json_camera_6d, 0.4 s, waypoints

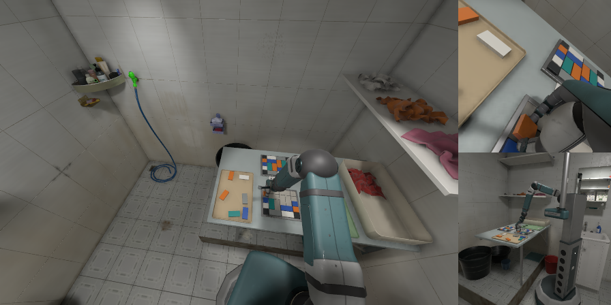R 236 257 970, -10 81 58, 20 -55 81, 16, tips 14 25 125, 15 69 126, 6 43 67. Base. Camera 1790, 0 -67 -74
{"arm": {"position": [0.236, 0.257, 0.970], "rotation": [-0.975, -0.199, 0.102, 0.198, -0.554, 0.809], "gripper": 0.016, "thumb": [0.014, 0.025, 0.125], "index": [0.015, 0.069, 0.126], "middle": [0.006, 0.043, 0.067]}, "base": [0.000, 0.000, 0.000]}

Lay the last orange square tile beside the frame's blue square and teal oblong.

{"arm": {"position": [0.236, 0.263, 0.977], "rotation": [-0.975, -0.199, 0.102, 0.198, -0.555, 0.808], "gripper": 0.001, "thumb": [0.015, 0.031, 0.124], "index": [0.016, 0.062, 0.125], "middle": [0.006, 0.044, 0.068]}, "base": [0.000, 0.000, 0.000]}
